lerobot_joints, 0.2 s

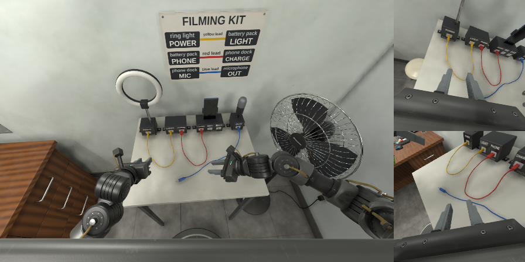R joints 26 38 -57 111 -38 -22 -133, 427 -69 88, 27 73 -63, 93 -36 -2, 34. L joints -10 25 -31 133 25 -67 -161, 433 218 137, 75 -11 -66, -1 -99 15, 34. Torso joints 902. Base. Head 0 52. Camera 125 0 740, 61 0 -79, 0 -100 0
{"right_j1.pos": 25.9, "right_j2.pos": 38.4, "right_j3.pos": -56.8, "right_j4.pos": 111.1, "right_j5.pos": -38.4, "right_j6.pos": -21.9, "right_j7.pos": -133.1, "right_grip.pos": 30, "left_j1.pos": -9.9, "left_j2.pos": 25.0, "left_j3.pos": -31.1, "left_j4.pos": 133.4, "left_j5.pos": 25.1, "left_j6.pos": -67.0, "left_j7.pos": -161.2, "left_grip.pos": 30, "t1.pos": 901.6, "forward.pos": 0.0, "left.pos": 0.0, "turn_left.pos": 0.0, "pan.pos": 0.0, "tilt.pos": 52.3}

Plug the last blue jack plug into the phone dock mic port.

{"right_j1.pos": 33.4, "right_j2.pos": 33.2, "right_j3.pos": -61.0, "right_j4.pos": 102.1, "right_j5.pos": -46.8, "right_j6.pos": -12.3, "right_j7.pos": -139.8, "right_grip.pos": 30, "left_j1.pos": -9.8, "left_j2.pos": 25.3, "left_j3.pos": -31.2, "left_j4.pos": 133.4, "left_j5.pos": 24.8, "left_j6.pos": -67.0, "left_j7.pos": -160.6, "left_grip.pos": 30, "t1.pos": 901.6, "forward.pos": 0.0, "left.pos": 0.0, "turn_left.pos": 0.0, "pan.pos": 0.0, "tilt.pos": 52.3}
